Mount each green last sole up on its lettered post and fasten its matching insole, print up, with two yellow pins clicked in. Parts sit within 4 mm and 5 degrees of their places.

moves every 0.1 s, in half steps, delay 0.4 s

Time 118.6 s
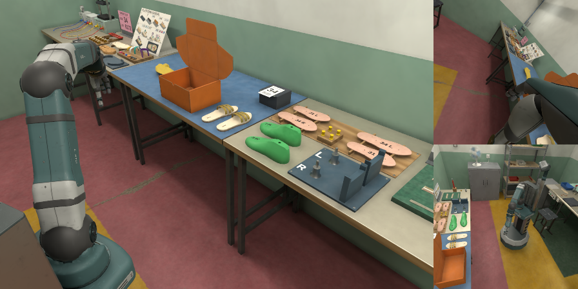C534 R388625527500600500487500599096t515488623i521606624m504606625e406564412

hold
R500494500
R500480500e500482500
R500464500e500464500
R500452500e500454500
R500452500e500456500
R500454500e500456500
R500466500e500458500
R500482500e500472500
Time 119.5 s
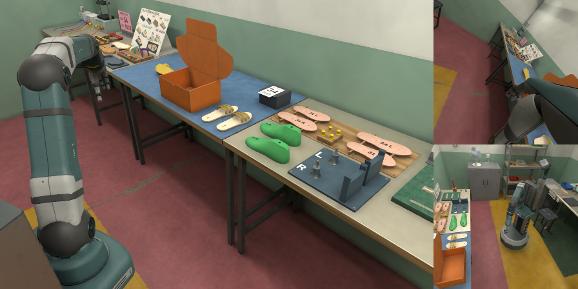C534 R388619527500600500487500599096t515488623i521606624m504606625e406560412

hold
hold
hold
hold
R495502489498498501500
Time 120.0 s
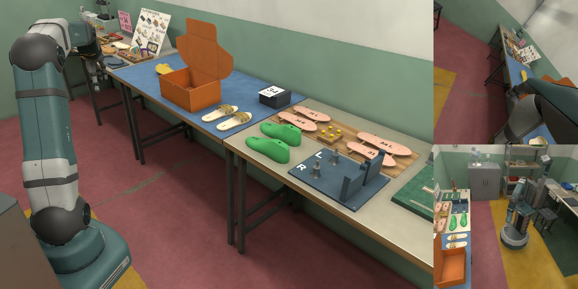C534 R388611527500600500487500599096t515488623i521606624m504606625e406549412

R487504477497498499500
R475506463496496500500
R465510450491494500500
R452514434488490499500
R442518422486488498500
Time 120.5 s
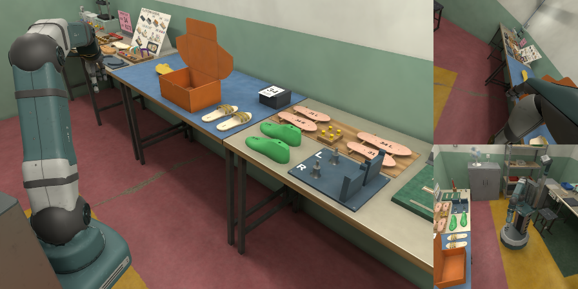C534 R387611526500600499486501599096t515488623i521606624m504606625e406549411

R437520411486486498500
R433520408486486498500
R429520405483484497500
R429520405483482497500
R429520405485482496500
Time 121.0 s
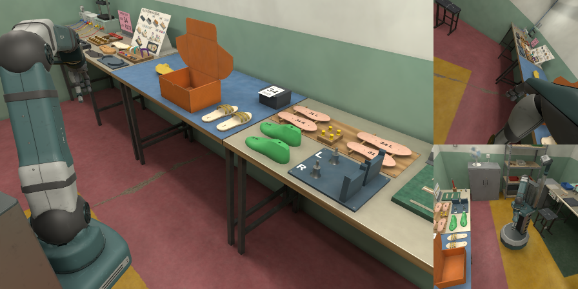C534 R375615509502600490478510597096t515488623i521606624m504606625e405546403

R429522405485480496500
R427522404484480494500
R427522404484478494500
R426520403486478494500
R426520403485476492500
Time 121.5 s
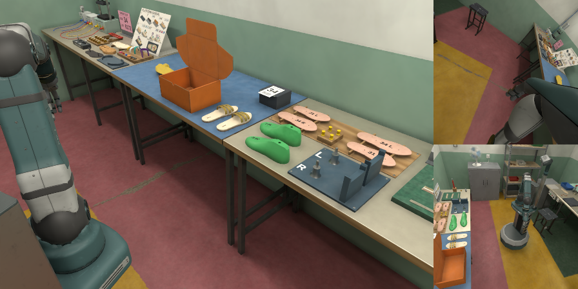C534 R358621484507597478464523590096t515488623i521606624m504606625e403543393

R426522403487476491500
R426524403487474491500
R425522401488474490500
R425520401488474490500
R425522401490474489500
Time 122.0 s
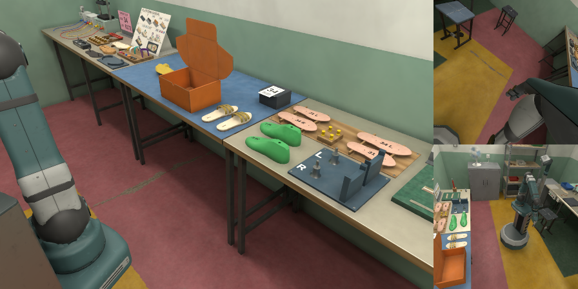C534 R342626461518593469449536579096t515488623i521606624m504606625e400542388

R428522402490474489500
R429522404492474488500
R433520408492474488500
R442518422495478489500
R453514436496484491500
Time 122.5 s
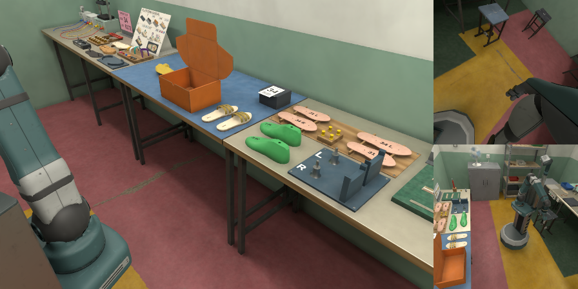C534 R322632434536587466435550558096t515488623i521606624m504606625e393543387

R467510456497490495500
R479506470498494496500
R490504485499496498500
hold
hold
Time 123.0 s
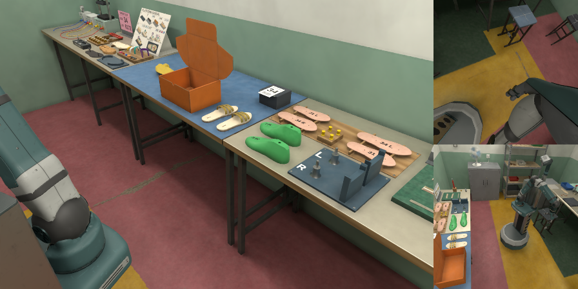C534 R308636413551581469431559541096t515488623i521606624m504606625e381547387

hold
B502500499
B508500497
B518500493
B528500489
B537500486
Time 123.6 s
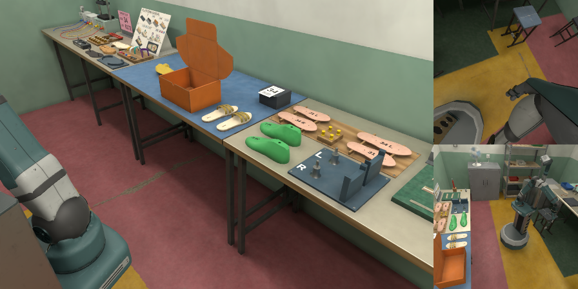C534 R306637411552580470431560540096t515488623i521606624m504606625e378548387

B545499483
B551499480
B558499479
R501498502 B563499478
B567498475
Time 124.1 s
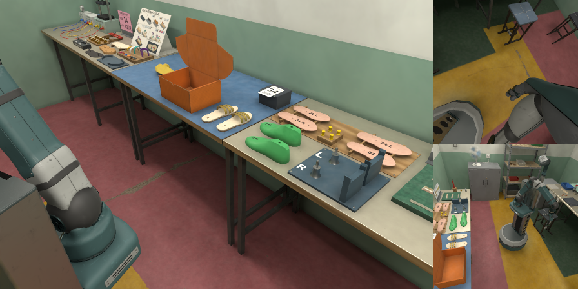C534 R312637423551580469432560541096t515488623i521606624m504606625e384548397

B569498474
B570498475
B570498476
B568498476
B565499477
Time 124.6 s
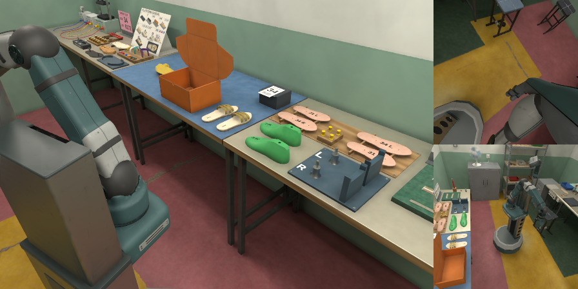C534 R333637458549580465435560547096t515488623i521606624m504606625e402548426

B562499478
B556499479
B549499481
B542499485
B534499488
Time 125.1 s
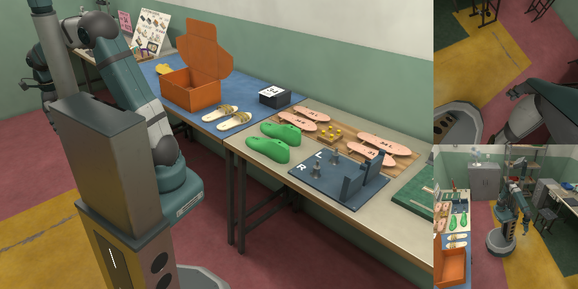C534 R358637493545580461440560552096t515488623i521606624m504606625e427548458

B525500491
B516500495
hold
B501500495
B499500490
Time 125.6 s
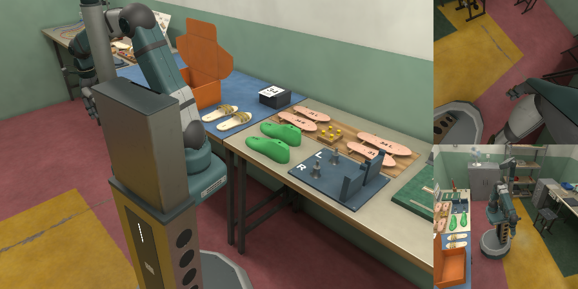C534 R383637522542580457444560557096t515488623i521606624m504606625e445548479

B500500483
B500500477
B500500471
B500500465
B500500459
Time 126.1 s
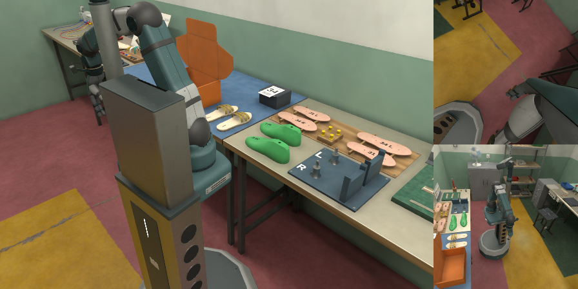C534 R386637525542580457445560558096t515488623i521606624m504606625e449548482

R503500501 B500500453
B500500448
B500500443
B500500438
B500500433
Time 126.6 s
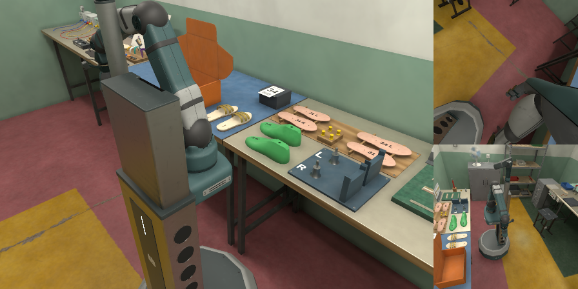C534 R394637533537580453451560563096t515488623i521606624m504606625e453548484

B500500429
R501500502500502500500 B500500426
B500500424
R502500499 B500500421
B500500418
